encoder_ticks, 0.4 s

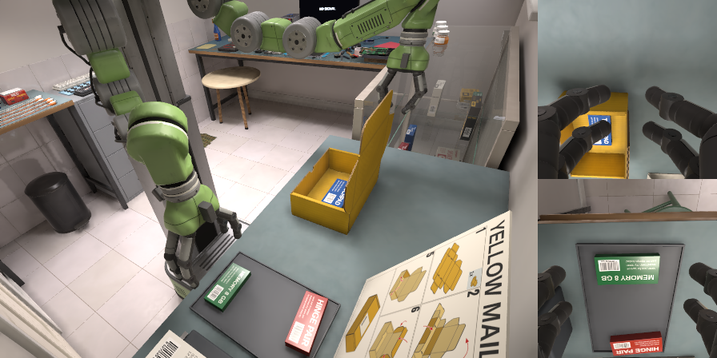R joints 24 -9 71 56 64 -149 -53, 493 -372 106, 9 0 -100, -1 100 0, 108, tips 19 -62 147, 18 62 147, -18 62 147, -18 -62 147. L joints 4 53 20 41 77 -157 -113, 675 204 190, -2 -15 -99, 100 0 -2, 30, tips 18 23 147, 18 -23 147, -18 -23 147, -18 23 146. Torso joints 735. Base. Camera 818 -584 544, -48 63 -61, 83 54 -10
2325,1943,2855,2686,2771,353,1446,108,19,-62,147,18,62,147,-18,62,147,-18,-62,147,2098,2650,2279,2519,2927,267,767,30,18,23,147,18,-23,147,-18,-23,147,-18,23,146,735,0,0,2048

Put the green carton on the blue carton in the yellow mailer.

2315,2001,2745,2696,2704,433,1390,108,18,-62,147,18,63,147,-18,62,146,-18,-62,147,2097,2653,2275,2519,2924,270,765,30,18,23,147,18,-23,147,-18,-23,147,-18,23,147,735,0,0,2048
